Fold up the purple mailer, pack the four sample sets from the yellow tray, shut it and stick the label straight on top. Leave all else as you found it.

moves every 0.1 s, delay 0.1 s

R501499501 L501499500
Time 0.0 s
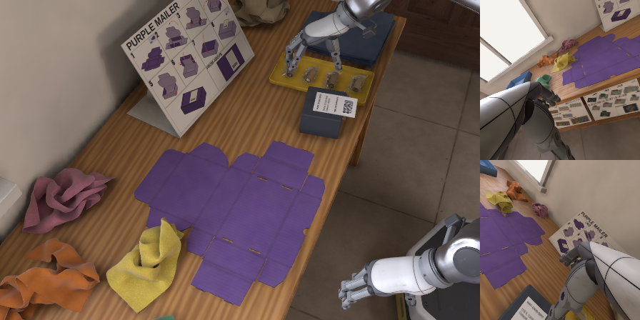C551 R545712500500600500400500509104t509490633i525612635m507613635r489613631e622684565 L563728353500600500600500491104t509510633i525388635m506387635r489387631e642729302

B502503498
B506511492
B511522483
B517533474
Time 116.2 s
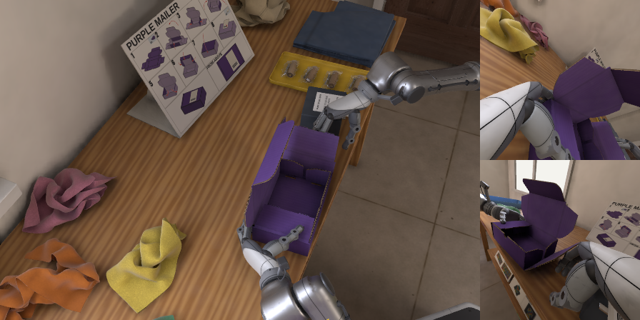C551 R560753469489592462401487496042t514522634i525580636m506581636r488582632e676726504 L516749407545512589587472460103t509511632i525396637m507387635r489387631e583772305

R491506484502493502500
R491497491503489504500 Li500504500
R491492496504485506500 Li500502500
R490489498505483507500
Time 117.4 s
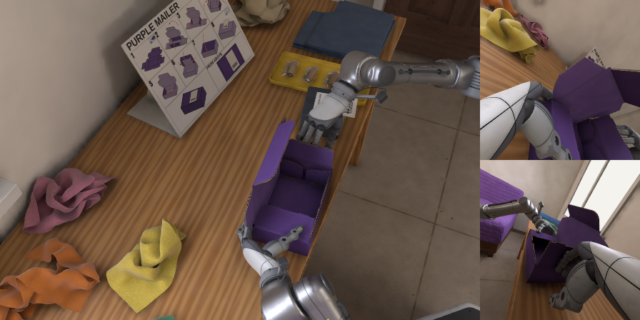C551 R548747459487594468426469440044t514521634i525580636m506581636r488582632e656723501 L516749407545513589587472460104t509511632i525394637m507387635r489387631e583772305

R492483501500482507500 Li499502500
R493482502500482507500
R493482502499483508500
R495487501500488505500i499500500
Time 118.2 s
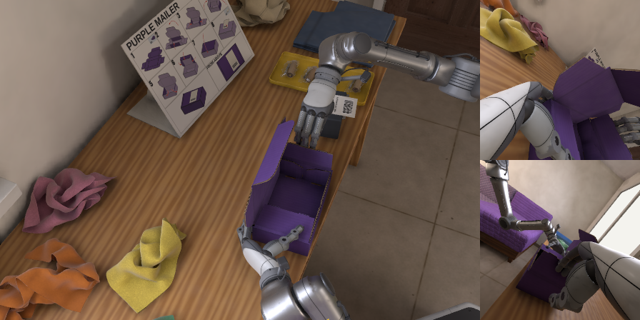C551 R543737460485592463458460419044t514521634i524581636m506581636r488582632e642720496 L516749407545512589587472460103t509511632i524396637m507387635r489387631e583772305

Rm500502499 Li500503501
hold
hold
Li500502500
hold
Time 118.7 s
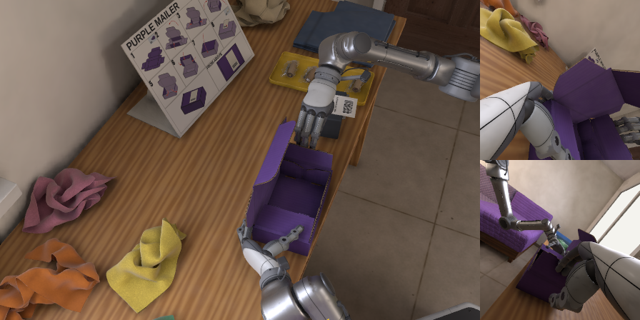C551 R543737460485592463458460418045t514521634i524581636m506582634r488582632e642719496 L516749407545512589587472460103t509511632i524396637m507387635r489387631e583772305

Rm501500501
hold
hold
Li500502501
Li500503501
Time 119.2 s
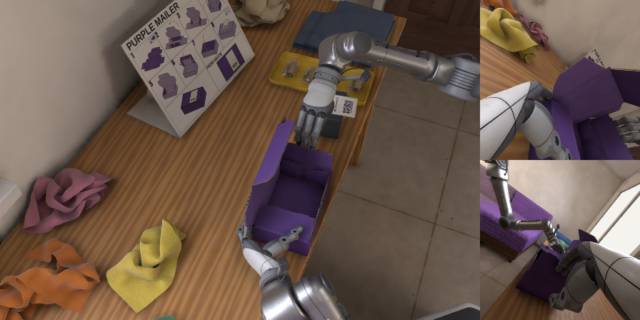C551 R543737460485592463458460419045t514520634i524581636m507582635r488582632e642719496 L516749407545512589587472460103t509511632i524396637m507387635r489387631e583772305

Rm499500500
hold
Li500502500
hold
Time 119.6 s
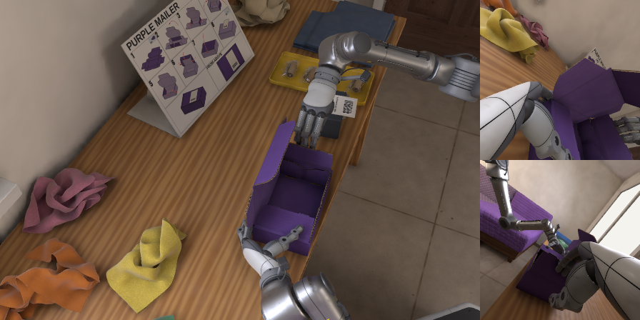C551 R543737460485592463458460419045t514520634i524581636m506581635r488582632e642719496 L516749407545512589587472460103t509511632i525396637m507387635r489387631e583772305

hold
hold
R495501492500495501500t500497500i500503500m500503500r500503500 Li499502501
R491501484499491503500m500505500 Li499503501
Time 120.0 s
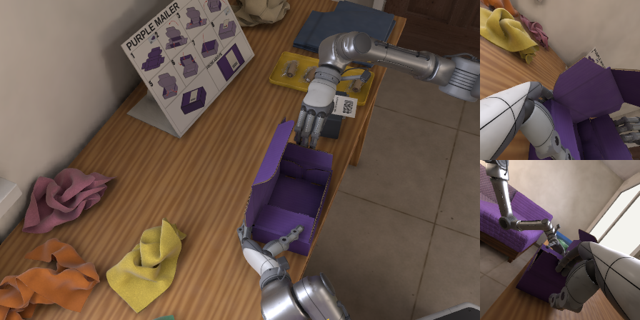C551 R543737460485592463458460418045t514520634i524581636m506581635r488582632e642719496 L516749407545512589587472460103t509511632i525396637m507387635r489387631e583772305

R490504480499491503500t500497500 Li499503501
R492507482499494503500
R494512484m500503501
R495516486i501502500 Li500503500
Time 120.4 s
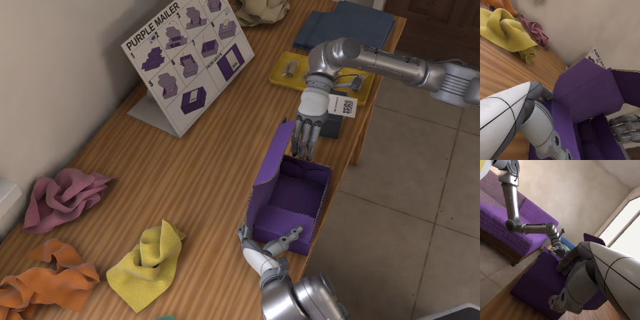C551 R539739452485590460469457415050t513517634i524583635m506585635r488585632e636721492 L516749407544512589587472460104t509511632i524395637m507387635r489387631e583772305

R497519490 Li500502500
R498521495t500502500i500498500m500499500r501498500
R499518498502500499500t501505500i500495500m500495500r501495500
R499514499504500499500t501505500i500495500m500492499r500495500
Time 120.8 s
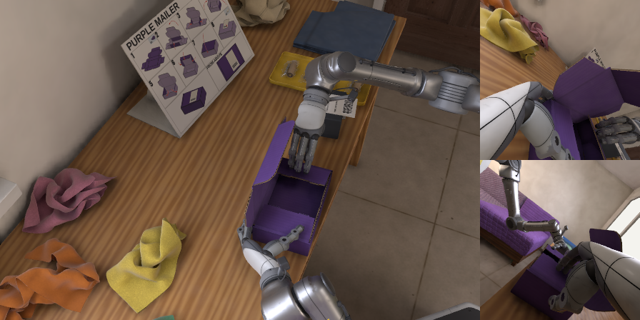C551 R538746449485590460469457415051t513518634i525583635m506588636r489584632e635725489 L517749407545512589587472460103t509511632i524396637m507387635r489387631e583772305

R499511498506500498500t501505500i500495500m500494500r500495500
R499509496507500497500t501504500i500495500m500494500r500495500e495493500 Li500502500
R498508496508500497500t500501500i500499500m500499500 Li500502501
R498507496509500497500t500505499i499497499m500499499 Li499503501
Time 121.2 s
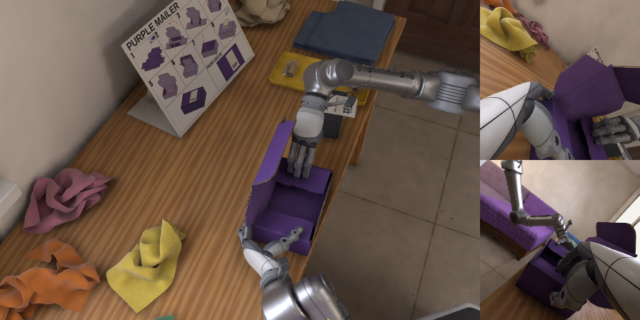C551 R538750448488594467468465412039t514524634i525579636m506581636r489577632e634724489 L517750408544513589588473460102t509510632i525396636m507387635r489387631e584773305

R499508497509499498500t500505499
R499508498508499498500t500506499i500496500m500497500r500498500
R500509498508499497500t500504499m500498500
R499509498509499497500t500503500i500497500m500498500
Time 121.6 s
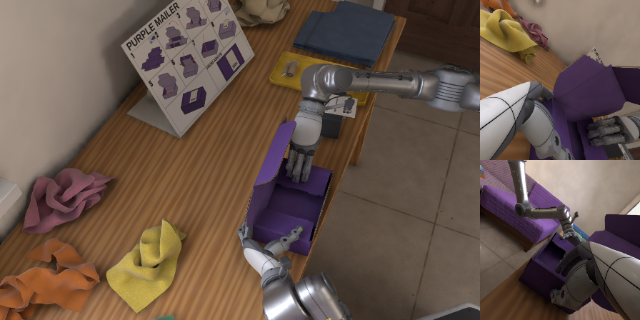C551 R537753448492597478468476408033t515529633i525576635m506580635r489575632e632722488 L517750408544514589588474461102t509510632i524396637m507387635r489387631e584773305

R499509498510499497500t500503500i500496500m500498500r500498500
R499508498510499497500t500503500 Li501502500
R499508497510499497500t500505499i500496499m500498499r500498500
R499508497510499497500t500507498i499495499m500497499r500498500
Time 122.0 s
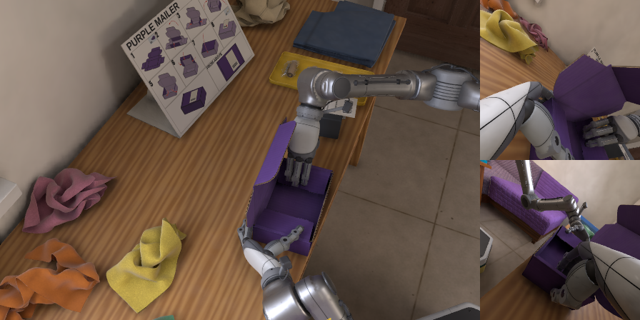C551 R537756447497600491469490406030t515530634i525574635m506577635r489573632e629719487 L517750408544515589588474461102t509510632i524396637m507387635r489387631e584773305

R500506497511499496500t500508498 Li500503501
R500505497512500496500t500509498m500498500
R500504498t500509498i500497499 L501509499503500503500
R501503500502500500500t500511498i500496499m500498500
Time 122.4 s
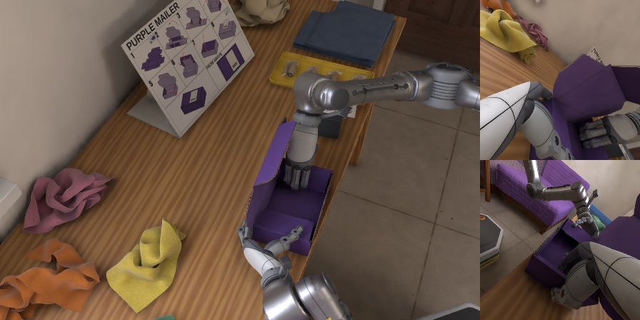C551 R537758447502600506469506405025t515531633i524571634m506574634r489571632e626716486 L517750408544515589588474461102t509510632i524396637m507387635r489387631e584773305

R501503502t500512497r500499500
R502503502498499500500t500513497i500494499m500498500
R502503502497499500500t500513497i499492499m500498500r500498500 Li500503500
R502503503t500514496i499491498m500497499 Li500502500
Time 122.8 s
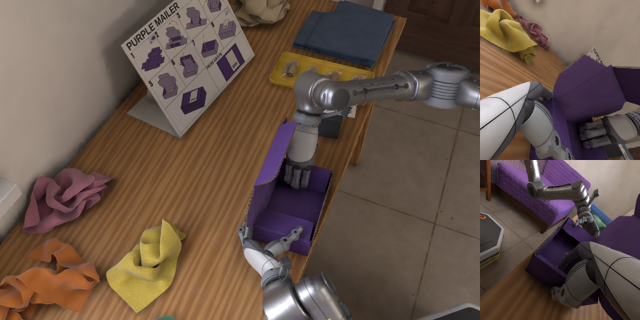C551 R537758448501600505470505405023t516533633i525572635m506573634r489571632e626716486 L517750408544514589588474460101t509509632i525396637m507387635r489387631e584773305

R502504503498500501500t500515496i499489497m500496499r500496499
R502504503498500501500t500515496i499487497r500495498 Li499503501
R502504504498500500500t500516495m500496499 Li499504501
R502504504498500500500t500516495i499486497 Li499504501
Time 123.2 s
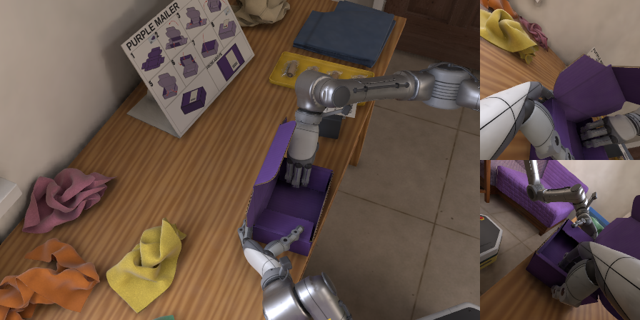C551 R538758449500600501470501405020t516535633i524572635m506572635r489570632e627717487 L517750408544514589588474460101t509509632i524396637m507387635r489387631e584773305

R502503504496501501500t499517494i499485495m500495498 Li500503501
R503502504494501502500t499517494i499484495m500494498
R502501504493500502500t499518494
R502500503494500501500t499519494i498483495m500493498
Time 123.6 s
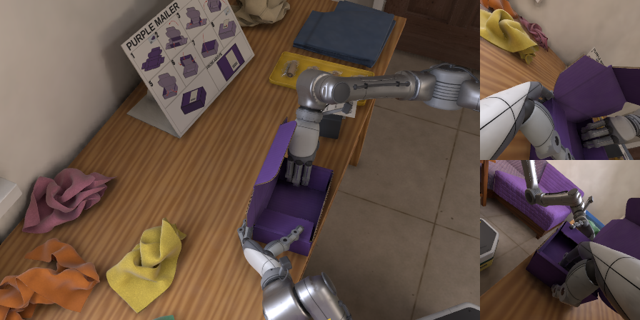C551 R538758449498600495469495405017t517538632i525571635m506571634r489569631e628718487 L517750408544514589588474460102t509510632i525395637m507387635r489387631e584773305

R501502501501500499500t499518494i498483495m500493498r500495499
R500504498509500497500t499519493i498483494m500494498r500496499 Li499503500
R499506496514500496500t499519492i498483494m500494498r500496499 Li499502500
R500509497514500496500t499520491i498483494
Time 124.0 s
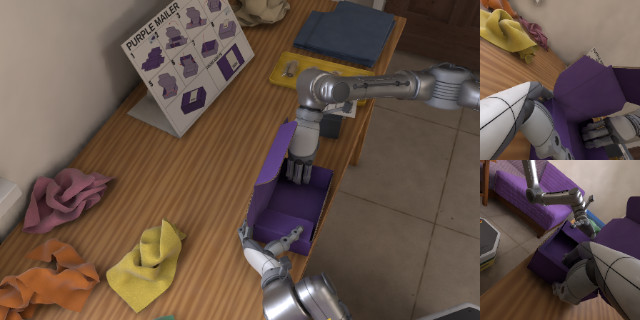C551 R538758450500600500469500405009t517541632i525566634m506566633r489565630e628718487 L517750408544514589588474460101t509509632i524396637m507387635r489387631e584773305

R500509498509500497500t499522491
R500507498t498522491m500498500r500499500 L500509500
Rt499523490i497485494m500497499
Rt499525489i497484494m500496499r500499500 Li500502501
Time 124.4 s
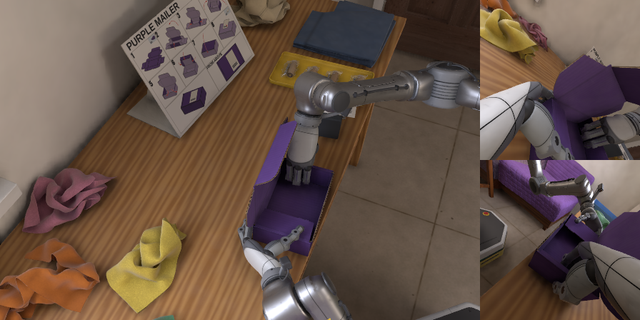C551 R538759450503599510469511405004t517542631i524563633m506563632r489563630e625715486 L517750408544514589588474460101t509509632i524396637m507387635r489387631e584773305

Rt499526488r500498500
Rt498525489 Li500503501
Rt497521491i498487495m500498500
Rt496518493i499489496m500499500
Rt496514495i499491497m500501500 Li500503500
Rt495511497i499493498
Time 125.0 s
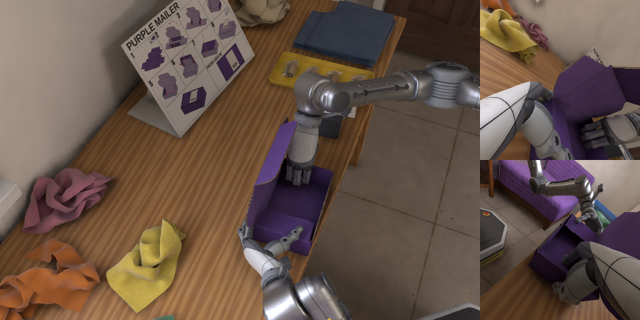C551 R538759450503599510469511405005t517542632i524562634m507563633r489562630e625715486 L517750408544514589588474460103t509510632i524394637m507387635r489387631e584773305

Rt494509497i499494498m500502501r500500501
Rt494510497i500495499m500501501
Rt494509497i500496499 Li499502501
Rt494510497m500499500r500499500
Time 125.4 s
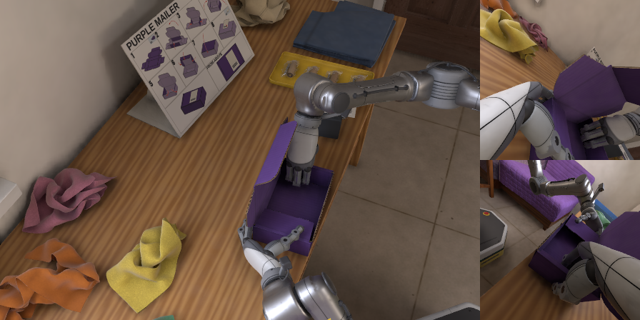C551 R538760450503599510469511405007t517540633i525562634m507565634r489562631e625716486 L517750408544514589588474460101t509509632i524396637m507387635r489387631e584773305

Rt494509497 Li499501500
Rt494509497 Li500502500
Rt495508497i500497499r500499500
Rt495507498i500497500m500501501
Rt495507498
Rt495507498m500501500 Li500501501
Rt496505499i499498499 Li500502501
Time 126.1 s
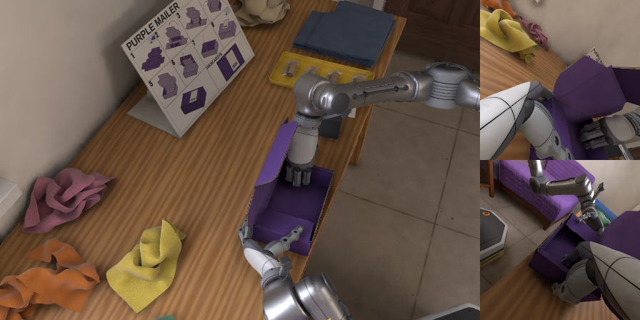C551 R538760450503599510469511405007t517540633i525562635m507564635r489561631e625716486 L517750408544514589588474460101t509509632i524396637m507387635r489387631e584773305

Rt497503499i500499499m500501500 Li500502500
Rt497502500i500501500
Rt498501500m500501501 Li500501500
Rt498502500
Rt498501500i500501501
Rt498500500
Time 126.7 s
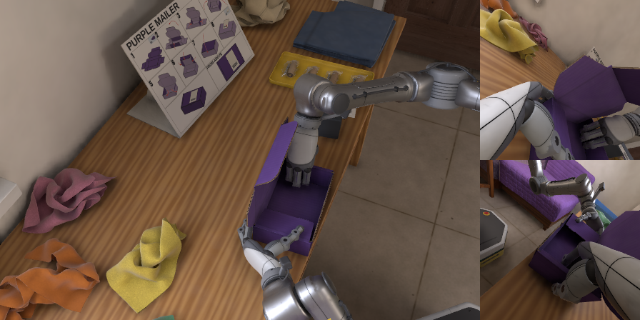C551 R538760449503599510470511405009t517538634i525562634m507565635r489561631e625716486 L517750408544514589588474460102t509509632i524396637m507387635r489387631e584773305

Rt499500500i500502501m500502501
Rt499500500
Rt499502499m500501500 L500508499502500503500
Rt500507498i500498500m500500499 L498504496498500499500
Rt501513495i499494498m500498499r500498499 L495499491494501494500t501492503m500502500r500502500
Rt502520492i498490496m500495498r500497499 L491495480494501495500t501492502i500497499m500505500r500506500
Rt502522491i498489496 L487493469495501500500t501493501i500495499m500505500r500501500
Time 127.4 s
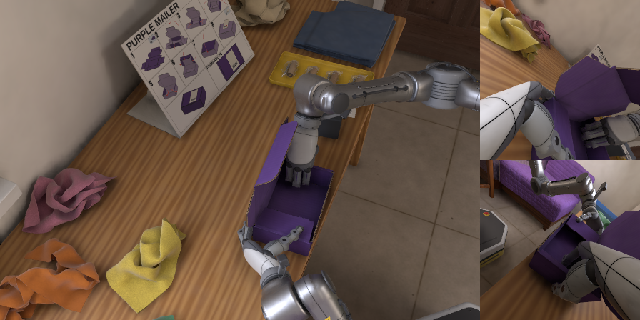C551 R538760449503599510470510405007t517540634i525562634m506565634r489561631e625716486 L516750407545517588586467461100t509508633i525396637m507388635r489387631e581771304

Rt502522491i498488496m500497499 L488493465496500508500t501497500m500505500
Rt502522491r500497499 L490493465498499515500t500495501i500503500m500502500r500502501
Rt502521492i499489496 L492494467499499520500t500476502i499515502m500507501r500504501
Rt501519493i499491497m500499500 L494494471499498521500t502459498i499524501m500512500r500506501
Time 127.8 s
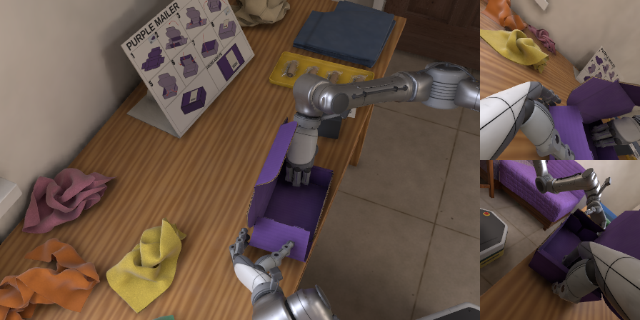C551 R538760449503599510470511405005t517540633i524561634m507562633r489560631e626716486 L511748394543526586589472463093t510502634i525393636m507394635r489389631e578768294

Rt501516494i499493497r500498499 L496494477500499520500t502457494i499524500m500514500r500506501
Rt500513495i499494498m500501500 L499494484501501520500t497522498i501489498m500496500r500503499
Rt500511496i500495498r500499500 L500494489502506521500r500501499
Rt500510497 L500493492502511523500e494493489
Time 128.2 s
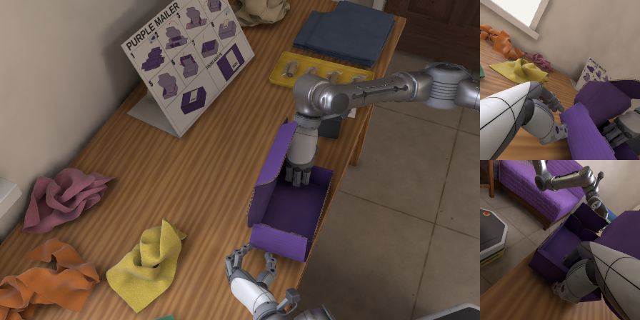C551 R538760449503599510470511405005t517540633i524561634m507562633r489560631e626716486 L509746384534537587593499464043t515469634i524413637m507405636r489396632e582768286

Rt500513496i499494498 L502491494502515523500e490490491
Rt501516494i499492498m500499500r500497499 L504489496502515523500
Rt501516494 L505488498502515523500
Rt501516494m500498500 L506487500502515523500
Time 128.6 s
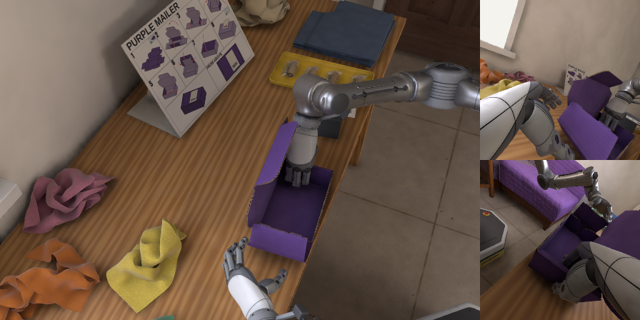C551 R538760449503599510470511405006t517540634i524561634m507563633r489560631e626716486 L509743381535545582581529449089t510502634i525396636m507397636r489396631e579765282

Rt500514495i499493498m500499500 L507488502502516523500
Rt500512496i499494498r500498499 L508488503503516522500
Rt500510497i499496499m500501501 L507488503503515522500
Rt499509498i500497499r500499500 L507489503502515523500
